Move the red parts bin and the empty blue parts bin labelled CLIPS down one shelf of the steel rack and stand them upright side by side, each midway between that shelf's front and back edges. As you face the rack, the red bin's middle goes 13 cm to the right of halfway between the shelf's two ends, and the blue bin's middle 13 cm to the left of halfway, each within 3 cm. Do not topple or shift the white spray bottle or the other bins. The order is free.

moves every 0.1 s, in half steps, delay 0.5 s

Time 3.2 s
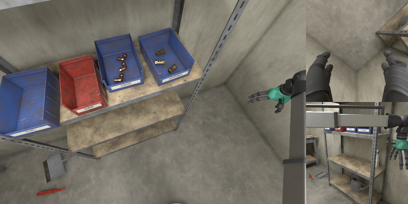C564 R659680337500600500409500541126t518426647i518574647m482574647r482426647e649618314

hold
R500494500
R500482500e500482500
R500466500e500468500
R500452500e500458500
R500444500e500456500
R500442500e500456500
R500444500e500458500
R500450500e500458500
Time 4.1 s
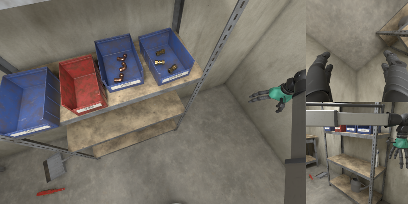C564 R659677337500600500409500541126t518426647i518574647m482574647r482426647e649617314

R500466500e500466500
hold
hold
hold
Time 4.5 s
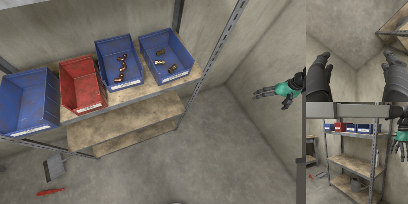C564 R659667337500600500409500541126t518426647i518574647m482574647r482426647e649607314

hold
hold
R477500495501506504500t500507500i500493500m500493500r500507500
R452498490503512509500t500512500i500488500m500488500r500512500
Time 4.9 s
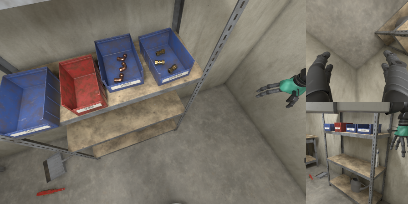C564 R659661337500600500409500541126t518426647i518574647m482574647r482426647e649600314

R426496484505518515500t500511500i500489500m500489500r500511500
R410496479507524519500t500509499i500490499m500490499r500510499
R402496476506526521500t500506500i500489500m500489500r500511500
R399494472506526521500t500505500i500489500m500489500r500511500
R399492472506526521500t500505500i500488500m500488500r500512500
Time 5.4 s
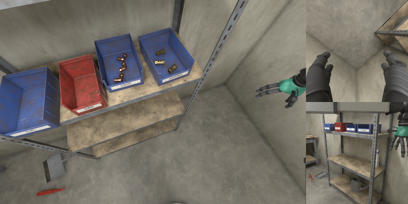C564 R657662336499600500410499543126t518427647i518572647m482572647r482428647e647600313

R399488472506526521500t500507500i500489500m500489500r500511500
R399488472506526521500t500508500i500489500m500489500r500511500
R399486472507526521500t500508500i500488500m500488500r500512500
R397484473507526521500t500509500i500488500m500488500r500512500
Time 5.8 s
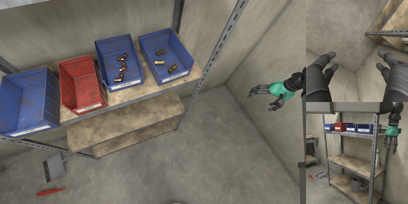C564 R638661332486599506419485557100t518441647i518557647m482557647r482442647e637600306

R398482475507526521500t500509500i500488500m500488500r500512500
R399482479505526520500t500509500i500495500m500495500r500505500
R399482479505526520500t500511500i500495500m500495500r500505500
R398480481507524519500t500512500
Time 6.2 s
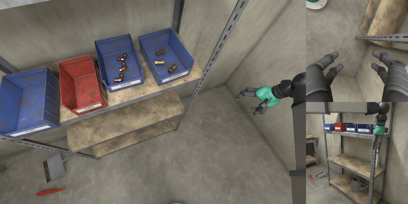C564 R615659327473595515436471571079t518449647i518544647m482544647r482456647e623600294

R396480482507524519500t500506499i500488498m500488498r500512498
R397480484507526519500t500502500i500499500m500499500r500502500
R397480484509526518500t500506499i500492498m500492498r500508498
R397478484509524518500t500502501i500504501m500504501r500496501
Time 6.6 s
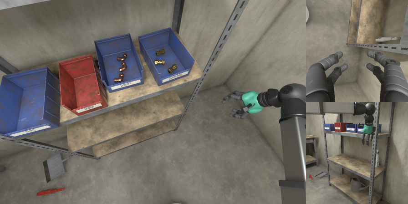C564 R592655322463589526457459580056t518459647i518532647m482532647r482468647e607600282

R397478484507524519500t500501500
R397476484506524517500i500505501m500505501r500495501
R396476482506526517500
R398476481507526519500
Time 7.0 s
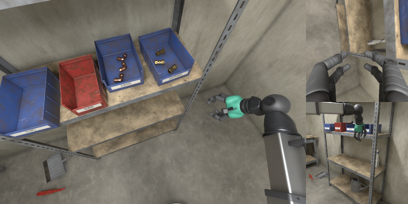C564 R569651318458582538480451585039t518469646i518525646m482525646r482476646e590600270

R397478479505526520500
R398478477505526520500
R398476475506526521500
R399476472504526522500
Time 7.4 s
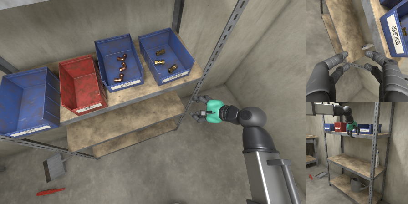C564 R546646315456574551503445583040t518471647i518528647m482528647r482473647e571600259

R399478472504526522500
R396478471504526522500
R398478471502524525500
R399478472502524525500
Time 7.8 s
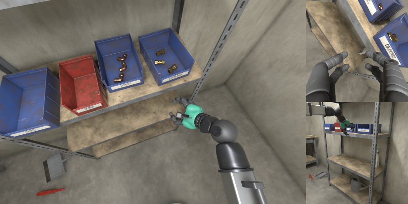C564 R523641311458566562527444578042t518471646i518529647m482529647r482471647e551600248

R399478472502524525500
R397478473503522527500
R398476477503520527500
R399476479503520527500
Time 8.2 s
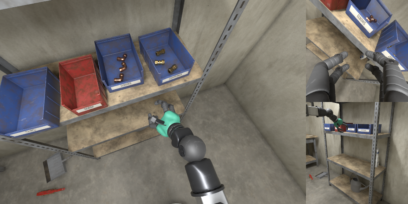C564 R500635306462558572551448569042t518471646i518529647m482529647r482471647e530600237

R397476479505518526500
R397476479505518526500
R397474479506518528500
R400472481506518528500
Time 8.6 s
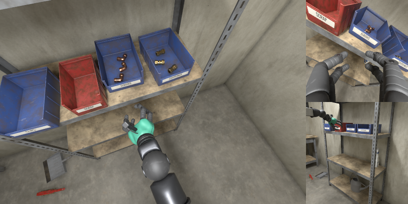C564 R477630300466549580571458557042t518471646i518529647m482529647r482471647e510600228

R400472481508518527500
R404474481507518525500
R410474481509518524500
R427478486507516521500
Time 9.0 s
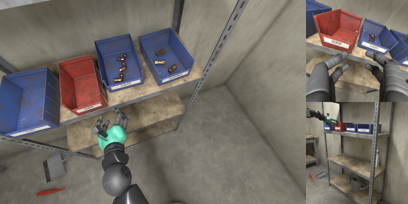C564 R454625295469541586585471544042t518471646i518529647m482529647r482471647e489600223

R447484489505512513500
R475492494503506508500
R493496498
hold
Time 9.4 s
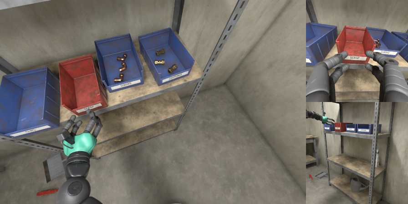C564 R432619291475531592594487530042t518471646i518529647m482529647r482471647e466600218

R500500500
R499502503
R492504520497500499500
R481508541496498499500
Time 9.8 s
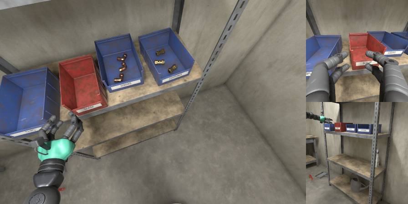C564 R420615289480524595598496521042t518471646i518529647m482529647r482471647e452600215

R472512559493498498500
R469514566492500496500
R467516567490500497500
R470518564490500497500t500504500i500495500m500495500r500505500
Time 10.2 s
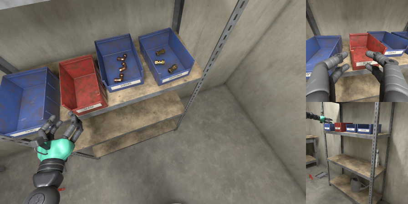C564 R420615289480524595598497521042t518471646i518529647m482529647r482471647e452600215

R475520556490498495500t500505500
R479522548490498495500i500495500m500495500r500505500
R481520541490500497500t500505500i500495500m500495500r500505500
R484518533490500497500t500505500i500496500m500496500r500504500
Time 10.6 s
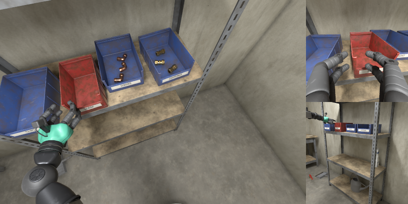C564 R414618302480529594597496522042t518471646i518529647m482529647r482471647e446600227

R486516526492500496500t500506498i500490497m500490497r500510497
R490514520493500498500t500502500i500498500m500498500r500502500
R493510511
hold
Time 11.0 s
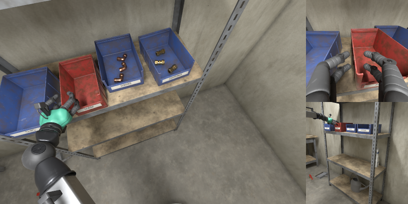C564 R408623314480537591597495523032t518476646i518524647m482524647r482476647e440600240

hold
Rr500499500
Rt500504500i500496500m500496500r500504500
R500500500i500495500m500495500r500505500
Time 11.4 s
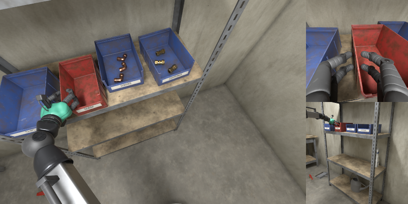C564 R406626320481542589597495523021t518481646i518518646m482518646r482482646e436600248

Rt500505500i500495500m500495500r500505500
Rt500505500i500495500m500495500r500505500
Rt500504500i500495500m500495500r500505500
Rt500505500i500495500m500495500r500505500
Rt500504500i500494500m500494500r500505500
Rt500505500i500494500m500494500r500505500
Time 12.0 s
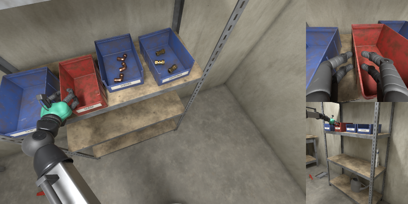C564 R406626320481543588597495523018t518483646i518517647m482517647r482483647e435600248

Rt500499500i500494500m500494500r500506500
Rt500504498i500493497m500493497r500507497
Rt500515493i500480489m500479488r500521489
Rt500524486i500468477m500467477r500533477
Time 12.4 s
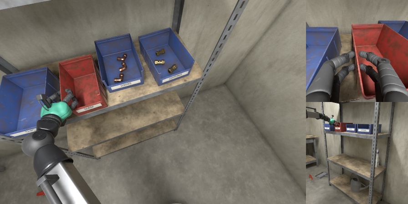C564 R406626320481543588597495523007t518488646i518512647m482512647r482488647e435600248

Rt500526484i500465474m500464473r500537473
Rm500464474r500536475
Rt500524485r500535475
Rm500465475
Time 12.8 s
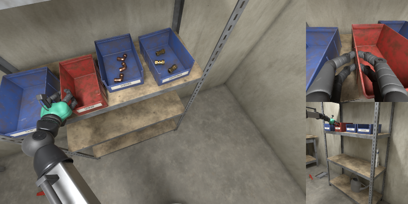C564 R406626320481543588597495523000t518491646i518506646m482507647r482492647e436600248

hold
R502498499502500499500
R501492497506502498500
R498484494509504497500
R500474483516504496500
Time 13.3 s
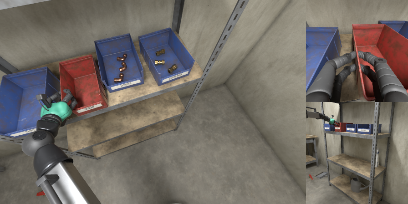C564 R406626320481543588597495523000t518493645i518505646m482506646r482494646e436600248

R503470467518504496500
R513476442514502497500
R521486422
R526492408504496499500t500522486r500535476
R531494402504492499500
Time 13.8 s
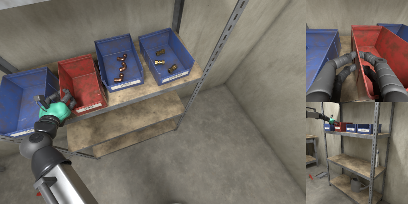C564 R405624319483539591597492521000t518494645i518506646m482506646r482493646e435600247

R536496400
R542498402502498499500
R550498408501502497500
R561498415501508497500
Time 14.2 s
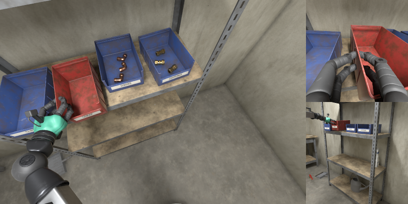C564 R409620305484533593597490520000t518494645i518506646m482506646r482493645e437600234

R573498425502508499500
R581496435502508499500
R582498443502506499500
R571498449501506497500
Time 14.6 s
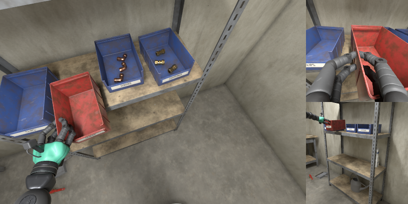C564 R417620283481532593597489523000t518494645i518506646m482506646r482493645e447600214

R556498461501506497500
R541500473
R524500485502502499500
R509498495502502499500t500522487i500464474r500534477
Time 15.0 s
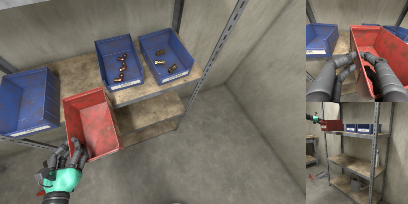C564 R433620267487532594598489518000t518494645i518506646m482506646r482493645e461600197

hold
hold
R500496500501500497500
hold
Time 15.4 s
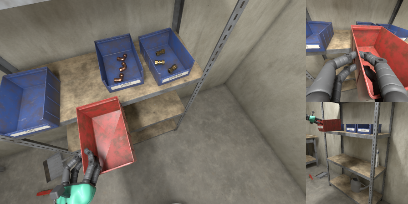C564 R445620259490533594598489515000t518494645i518506646m482506646r482493645e472600188

hold
R501500497
R501508497e501510497
R500516500504500499500e499520498
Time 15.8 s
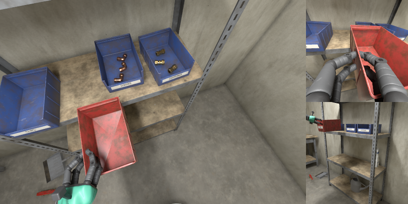C564 R445620259490533594598489514000t518494645i518506646m482506646r482493645e472600188

R500522500e500526500
R500526500e500530500
R500532500e500534500
R500540500e500540500
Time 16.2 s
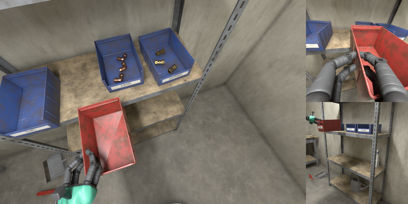C564 R445621259490533594598489514000t518494645i518506646m482506646r482493645e472600188

R500546500i500464473e500542500
R501550497e500544500
R501552497e500544500
R500550500e500542500
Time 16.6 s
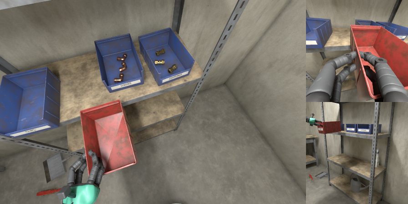C564 R445627259490532594598488514000t518494645i518506646m482506646r482493645e472606188

R500548500e501542502
R500548500e500542500
R500546500e500542500
R500544500e500542500
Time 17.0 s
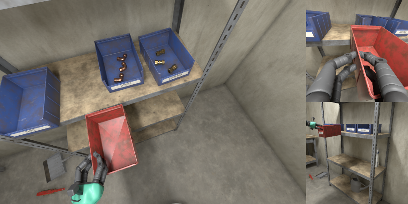C564 R445638259490534594598488514000t518494645i518506646m482506646r482493645e472616188

R499544498e499542498
R499546498e499542498
R502546499e500542500
R502546499e502542499
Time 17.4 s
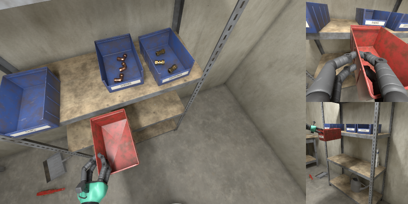C564 R445648259490534593598488514000t518494645i518506646m482506646r482493645e472626188

R500546500e500542500
R500548500e500542500
R500548500e500542500
R499544498e499542498
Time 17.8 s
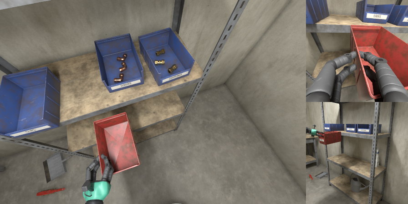C564 R445658259490534594598488514000t518494645i518506646m482506646r482493645e472636188

R499544498e499542498
R500546500e500542500
R502548499e500542500
R502548499e500542500
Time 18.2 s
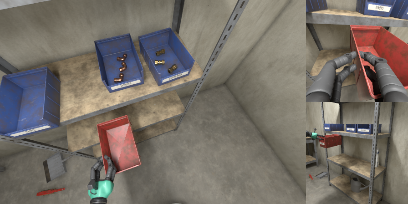C564 R445668259490534593598488514000t518494645i518506646m482506646r482493645e472646188

R500546500e500542500
R500546500e500542500
R499546498e499542498
R499548498e500542500
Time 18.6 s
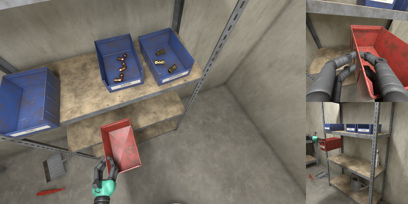C564 R445678259490534594598488514000t518494645i518506646m482506646r482493645e472656188

R500546500i500463472m500466476r500534478e500542500
R500546500e500542500
R500546500e500542500
R500544500e500542500
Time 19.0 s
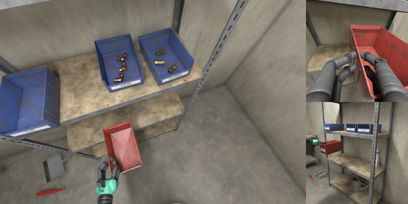C564 R445688259490534593598488514000t518494645i518506646m482506646r482493645e472666188

R502546499e502542499
R501546497e502542499
R499548498e500542500
R500546500e500542500
